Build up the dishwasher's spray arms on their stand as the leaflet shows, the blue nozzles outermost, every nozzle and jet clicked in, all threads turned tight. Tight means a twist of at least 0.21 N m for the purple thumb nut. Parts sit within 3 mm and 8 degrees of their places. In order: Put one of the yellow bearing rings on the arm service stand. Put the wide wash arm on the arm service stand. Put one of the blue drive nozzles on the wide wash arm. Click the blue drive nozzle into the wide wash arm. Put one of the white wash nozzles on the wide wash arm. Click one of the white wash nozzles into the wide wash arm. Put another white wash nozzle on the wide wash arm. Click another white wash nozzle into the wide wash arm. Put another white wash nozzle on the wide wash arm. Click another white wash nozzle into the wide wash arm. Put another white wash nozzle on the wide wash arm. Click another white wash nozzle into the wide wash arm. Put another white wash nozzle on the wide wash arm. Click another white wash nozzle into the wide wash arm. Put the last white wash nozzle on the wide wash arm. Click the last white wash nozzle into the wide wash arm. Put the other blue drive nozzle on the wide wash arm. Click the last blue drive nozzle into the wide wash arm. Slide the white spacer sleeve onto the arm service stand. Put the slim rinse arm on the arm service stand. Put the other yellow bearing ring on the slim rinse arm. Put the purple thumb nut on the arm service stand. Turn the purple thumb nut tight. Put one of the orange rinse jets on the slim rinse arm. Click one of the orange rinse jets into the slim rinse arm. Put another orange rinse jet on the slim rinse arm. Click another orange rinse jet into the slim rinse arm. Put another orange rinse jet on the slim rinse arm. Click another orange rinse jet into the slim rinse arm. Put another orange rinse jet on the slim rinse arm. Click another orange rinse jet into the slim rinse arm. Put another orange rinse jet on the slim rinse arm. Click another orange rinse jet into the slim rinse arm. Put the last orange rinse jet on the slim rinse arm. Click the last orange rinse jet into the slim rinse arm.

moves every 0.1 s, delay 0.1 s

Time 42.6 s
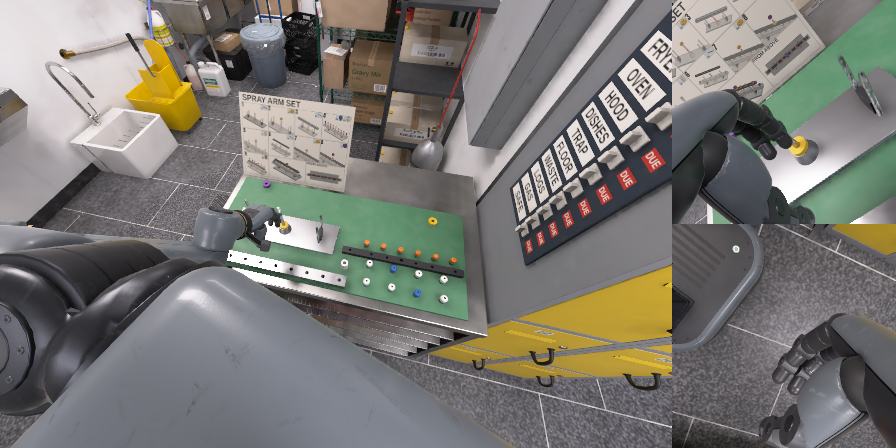C558 R570728179460562433532578554031t517523624i526571625m506571624r485571621e541609166 L456651331499600501476501403057t517487624i527414625m506413625r487460567e384555271 E531557

L504539477t499500500i500504500m500505500r500499500e504535484
L504531485t500504500i500501500m500501500r500500501
L502520493t500502500i500499500m500501500
L500510498t500502500i500502500m500502500
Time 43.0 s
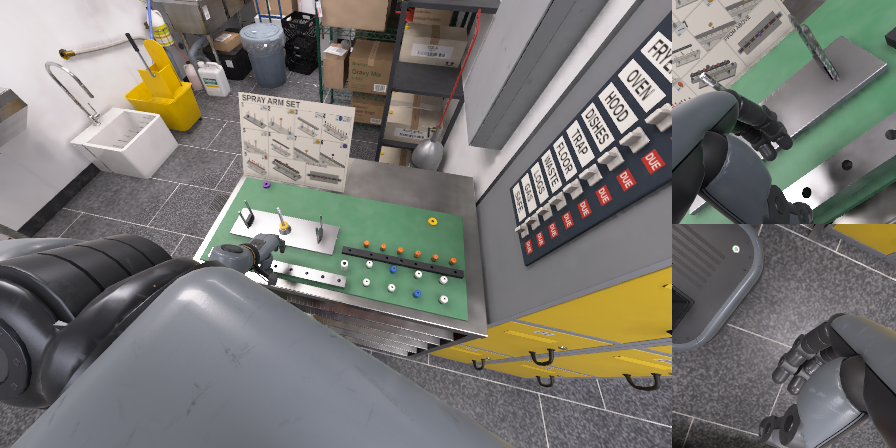C558 R570728179460562433532578554031t517523624i526571625m506571624r485571621e541609165 L458666322500600500476500403054t517487624i527416625m506416625r487459566e386567266 E531557

hold
hold
hold
L500500500
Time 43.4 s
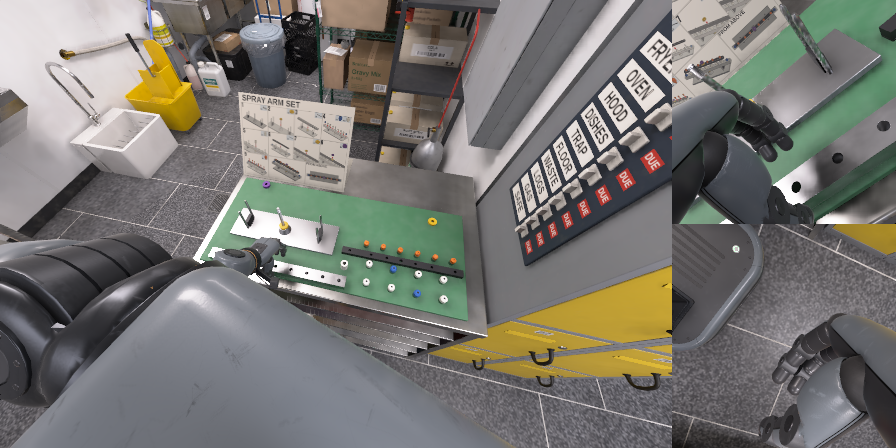C558 R570728179460562433532578554031t517523624i526571625m506571624r485571621e541609165 L458667322500600500476500403053t517488624i527418625m506418625r487460566e386568265 E531557

hold
Le500503493
Le503511480
Le505515472
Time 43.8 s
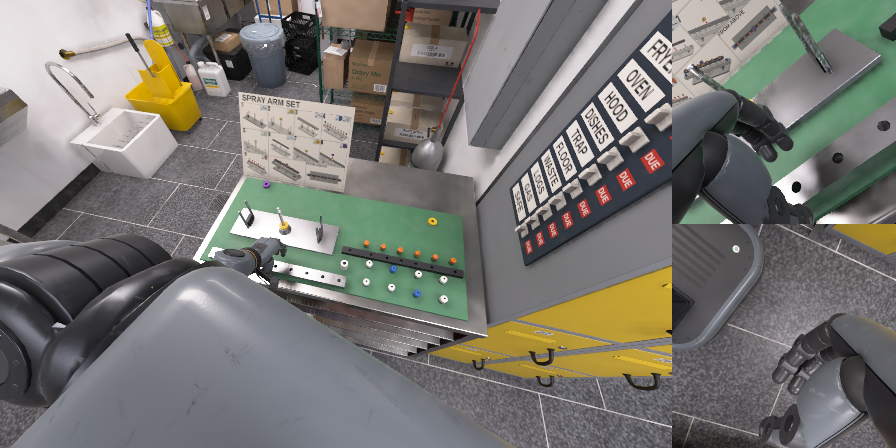C558 R570728179460562433532578554031t517523624i526571625m506571624r485571621e541609165 L458667322500600500476500403053t517488624i527419625m506418625r487460566e386570261 E531557

Le507516470
Le510518469
Le512518468
Le513516472
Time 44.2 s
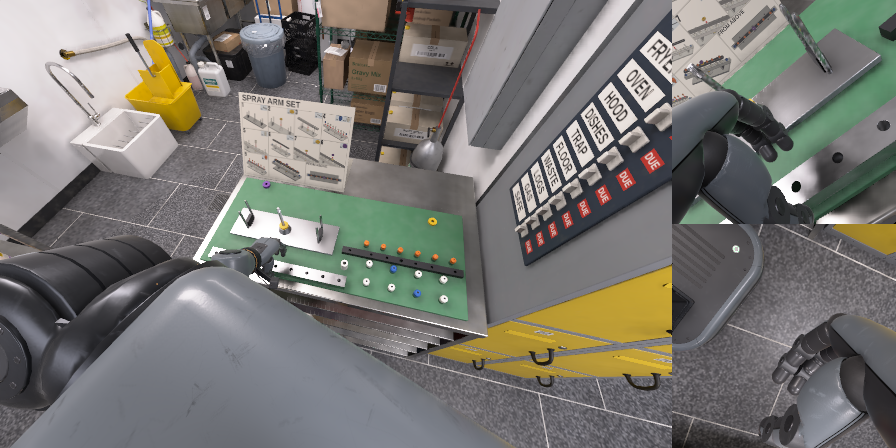C558 R570728179460562433532578554031t517523624i526571625m506571624r485571621e541609165 L457667322500600500476500403053t517488624i527419625m506418625r487460566e390577248 E531557

hold
R500500500
hold
hold
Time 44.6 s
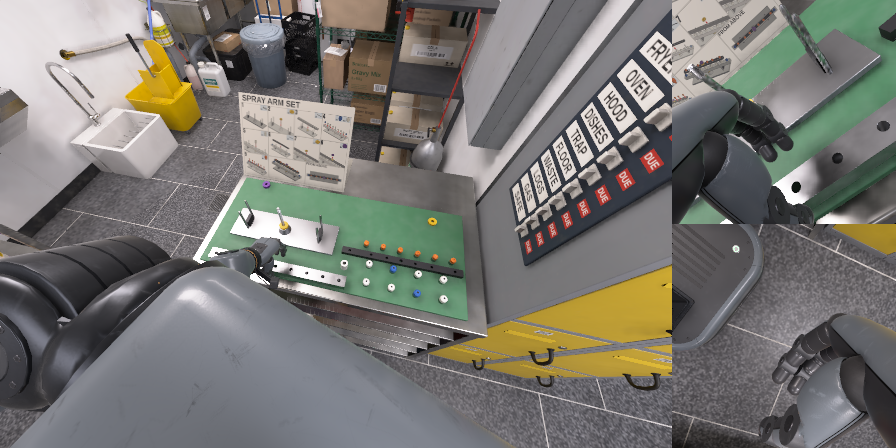C558 R570728179460562433532578554031t517523624i526571625m506571624r485571621e541609165 L457667322500600500476500403053t517488624i527419625m506418625r487460566e392579244 E531557

L498507502500499500500t500496500i500504500m500504500
L496514503500498500500t500495500i500505500m500505500
L497518502500498500500i500505500m500505500
L499518501t500496500i499505500m500505500
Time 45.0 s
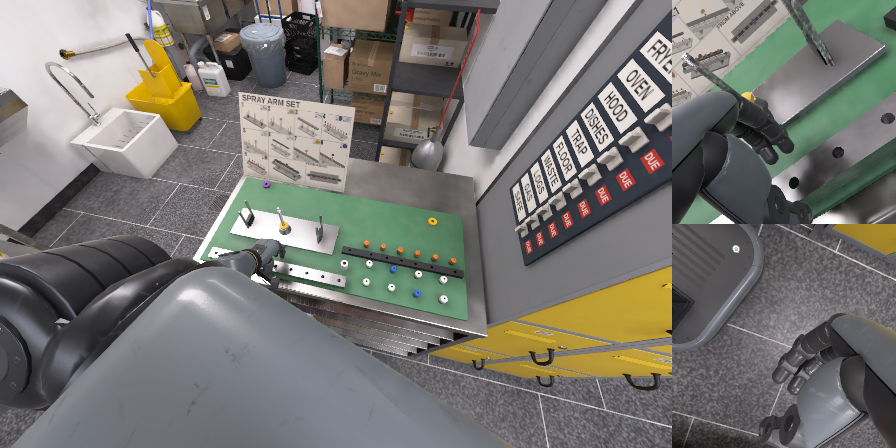C558 R570728179460562433532578554031t517523624i526571625m506571624r485571621e541609165 L456673323500600500478500402044t517484624i526423625m506423625r487460566e394583244 E531557

L500511500t500496500i499506500m500506500
L500503500i499506500m500505500
Lt500496500i499506500m500506500
Lt500496500i499506500m500506500
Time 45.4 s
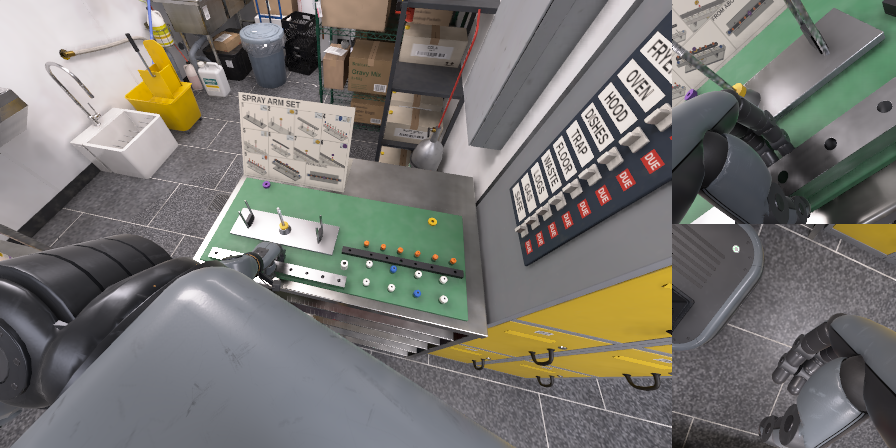C558 R570728179460562433532578554031t517523624i526571625m506571624r485571621e541609165 L456675323500600500478500402034t517480624i526430625m506429625r487460566e395584243 E531557

Lt500496500i499506500m500506500
Li500503499m500502499
Lt501489498i500506498m500504498r500500498
Lt502481495i499509497m500507496r500500497
Lt502480495i499510497m500509497
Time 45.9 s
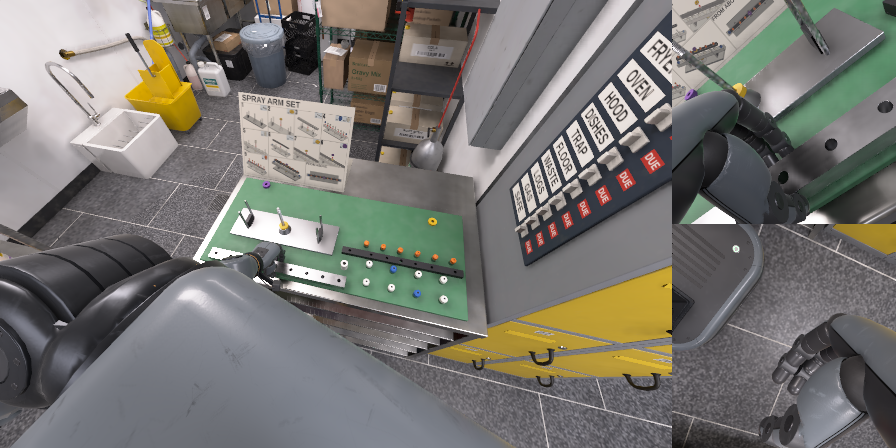C558 R570728179460562433532578554031t517523624i526571625m506571624r485571621e541609165 L456675323500600500478500402029t517478624i525432625m506432625r487460565e395584243 E531557

Lt502480495i499512497m500510497r500500497
Lr500500497
L500499500
L500493500r500500497
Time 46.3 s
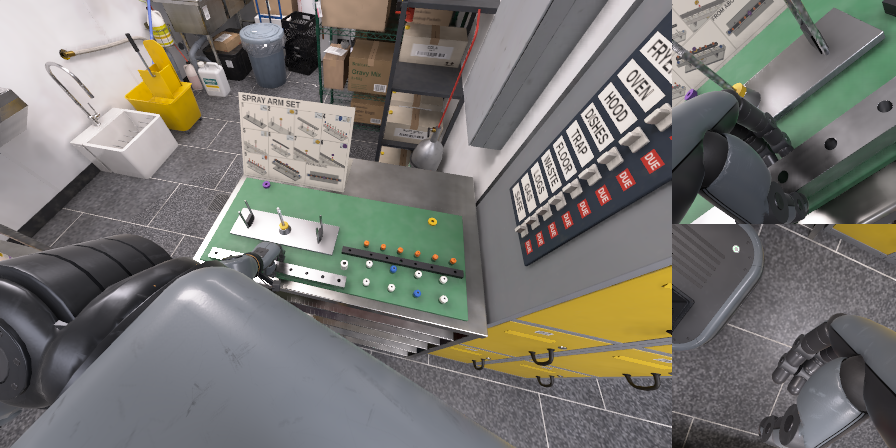C558 R570728179460562433532578554031t517523624i526571625m506571624r485571621e541609165 L456675323500600500478500402029t517477623i525433625m506432625r487460561e395584243 E531557

L500485500
L501473501
L501463502r500499498
L501454509
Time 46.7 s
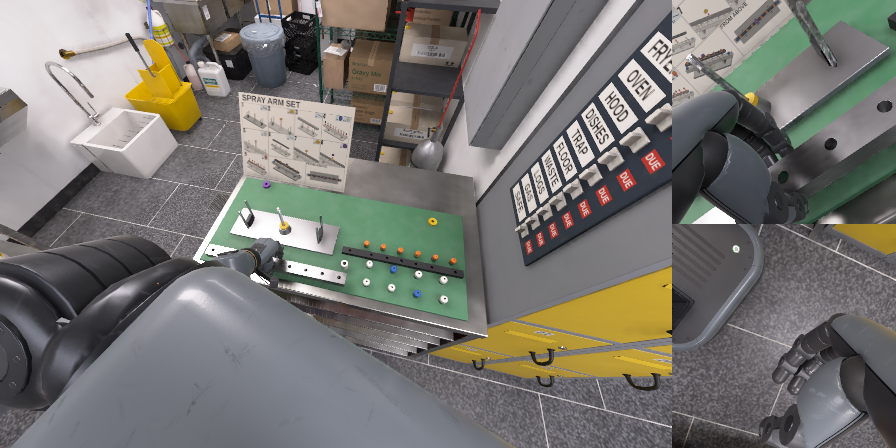C558 R570728179460562433532578554031t517523624i526571625m506571624r485571621e541609165 L456665323500600500478500402029t517478624i525433625m506432625r487459559e391578244 E531557

L502451517e484472522
L504455528r500499499e486477533
L504461538e491483540
L504467545
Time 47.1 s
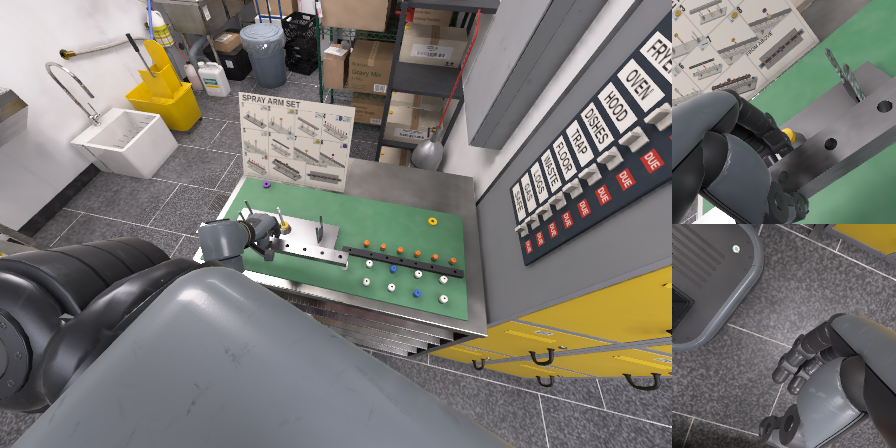C558 R570728179460562433532578554031t517523624i526571625m506571624r485571621e541609165 L457646335500600500478500402029t517478624i525433625m506432625r487458557e386569257 E531557

L504473547500501501500
L504477543
L504480535
L503485525e502493522
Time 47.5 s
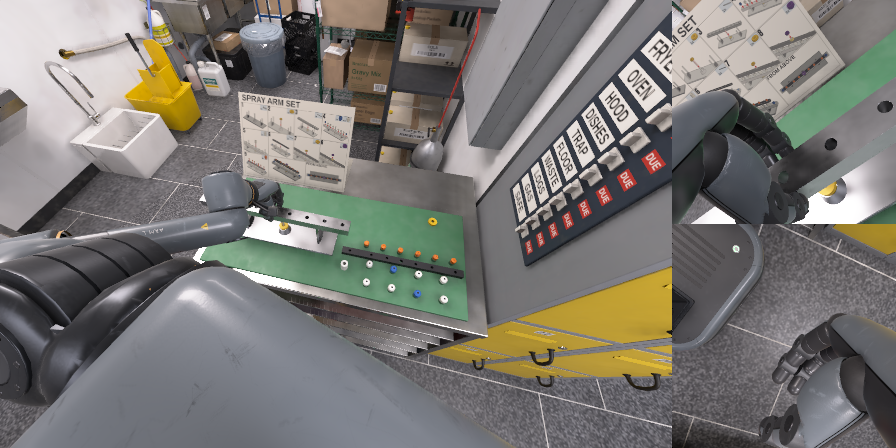C558 R570728179460562433532578553031t517523624i526571625m506571624r485571621e541609165 L459637353500600499477499403029t517478624i525433625m506432625r487458557e386565272 E531557

L501490516e501494514
L500494508e501497507
Le501499503
hold
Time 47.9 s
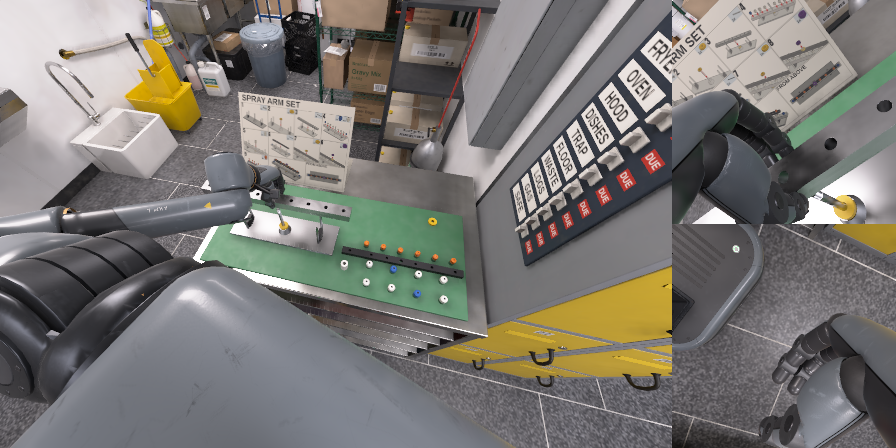C558 R570728179460562433532578554031t517523624i526571625m506571624r485571621e541609165 L459634357500600499477499403029t517478624i525433625m506432625r487458557e386564277 E531557

hold
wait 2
L500500500
L500502500
L500504499
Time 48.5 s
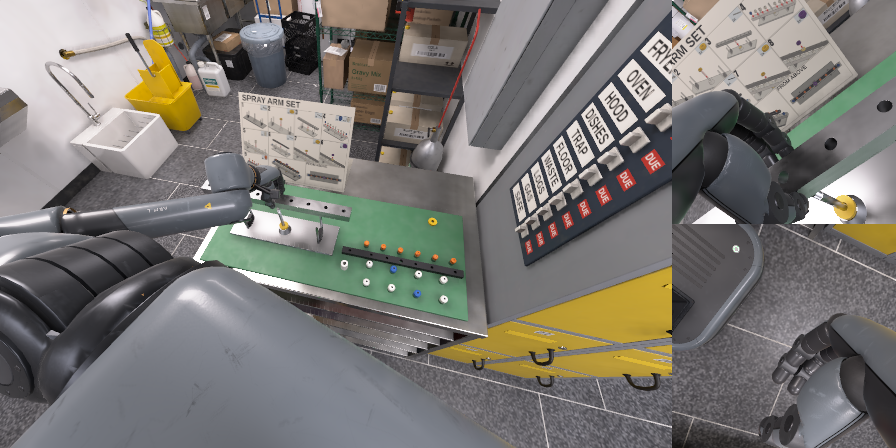C558 R570728179460562433532578554031t517523624i526571625m506571624r485571621e541609165 L459635357500600500477500403029t517478624i525433625m506432625r487458557e386564277 E531557

L501505499500500499500
L501504499
L500504499
L500504499
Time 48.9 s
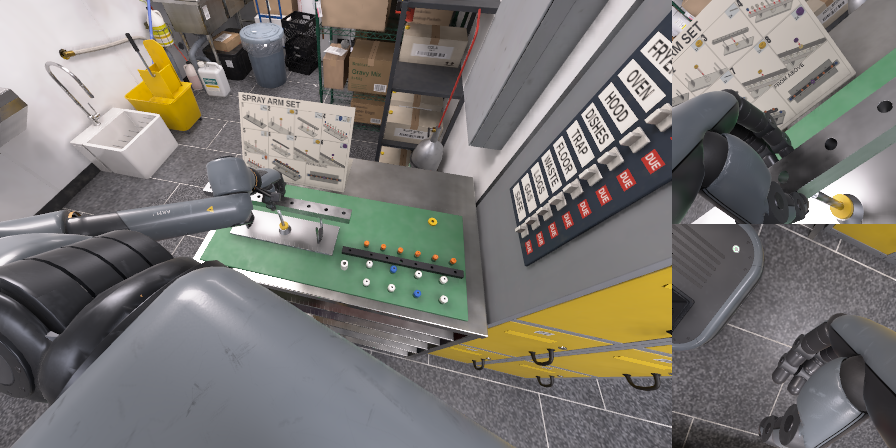C558 R570728179460562433532578554031t517523624i526571625m506571624r485571621e541609165 L460637357500600500477500403029t517478624i525433625m506432625r487458557e387566276 E531557

L500504499
L500504499
L500504499
L500504500
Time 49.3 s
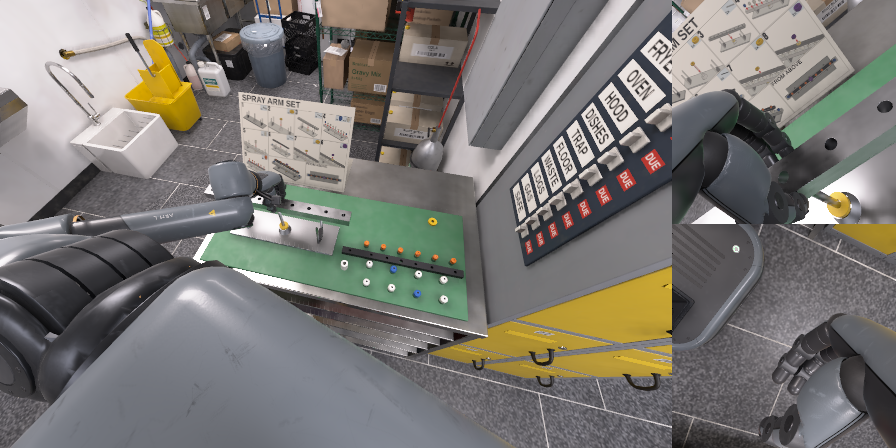C558 R570728179460562433532578554031t517523624i526571625m506571624r485571621e541609165 L459640357500600500477500403029t517478624i525433625m506432625r487458557e387567276 E531557

L500504502
L500503502
L500503501
L500504499
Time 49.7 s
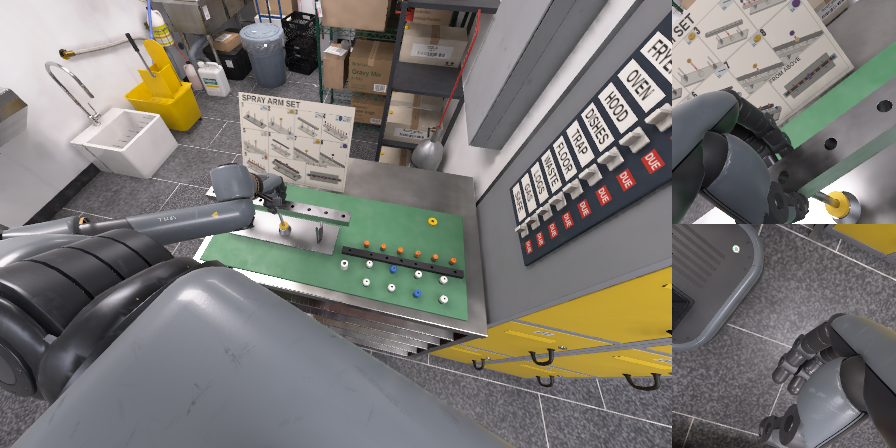C558 R570728179460562433532578554031t517523624i526571625m506571624r485571621e541609165 L459642357500600500477500403029t517478624i525433625m506432625r487458557e388569276 E531557

L500504499
L501503499
hold
L500499500
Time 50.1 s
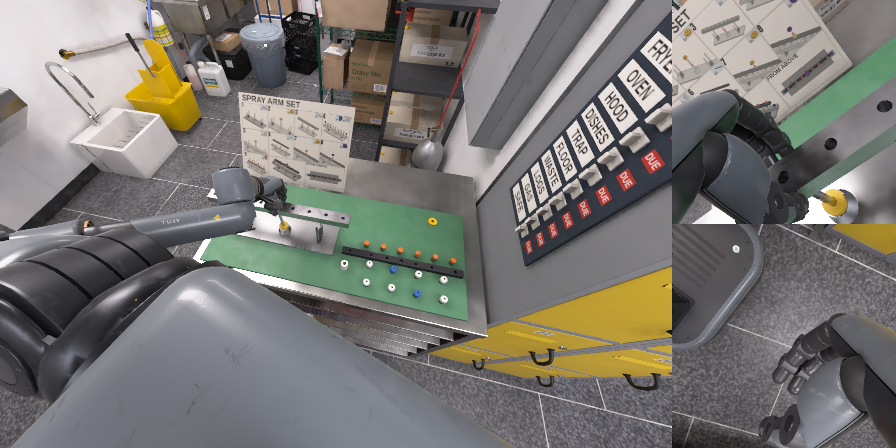C558 R570728179460562433532578554031t517523624i526571625m506571624r485571621e541609165 L460644357500600500477500403029t517478624i525433625m506432625r487458557e388570276 E531557

hold
hold
L500503499
L500507499
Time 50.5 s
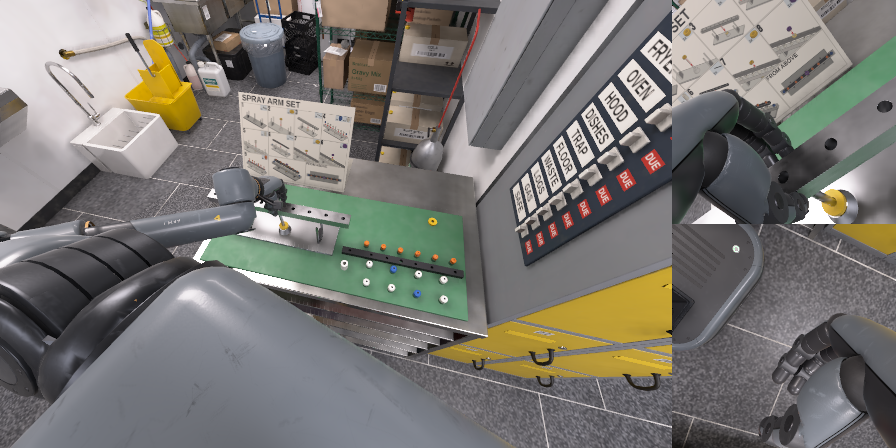C558 R570728179460562433532578554031t517523624i526571625m506571624r485571621e541609165 L459644357500600500477500403029t517478624i525433625m506432625r487458557e388571276 E531557

L500509500
L500510500e502504502
L500512500
L500513500
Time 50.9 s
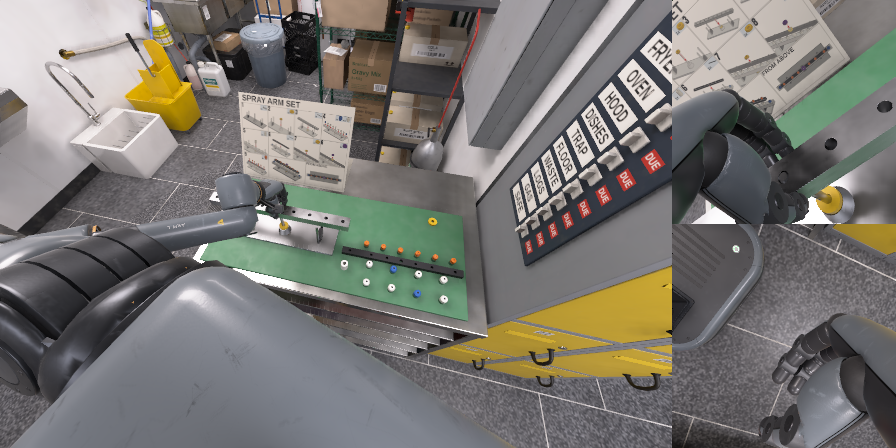C558 R570728179460562433532578554031t517523624i526571625m506571624r485571621e541609165 L459649357500600500477500403029t517478624i525433625m506432625r487458557e389573276 E531557

L500518500
L500523500
L500524500
L500522500
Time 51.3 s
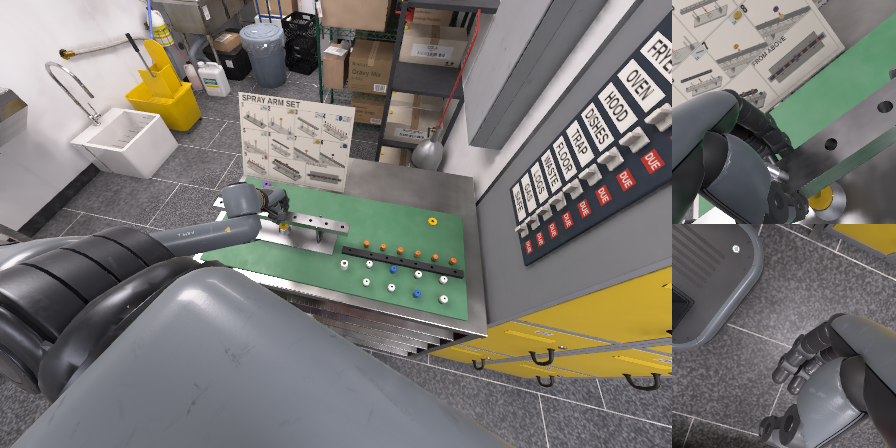C558 R570728179460562433532578554031t517523624i526571625m506571624r485571621e541609165 L459659358500600499477500403029t517478624i525433625m506433625r487458557e392580275 E531557

L500515500
L500508500
L500502500
hold
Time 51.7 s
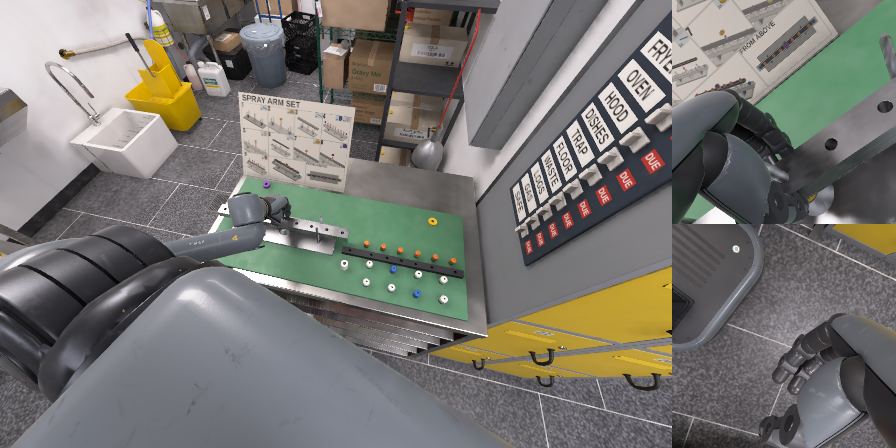C558 R570728179460562433532578554031t517523624i526571625m506571624r485571621e541609165 L459665358500600500477500403029t517478624i525433625m506433625r487458557e394584275 E531557

hold
L500500500t500489498i500505499m500505498
Lt501500500i500500501m500501500
Lt500501500i500499500m500499500
Lt500501500i500498500m500498500
Lt500501500m500498500
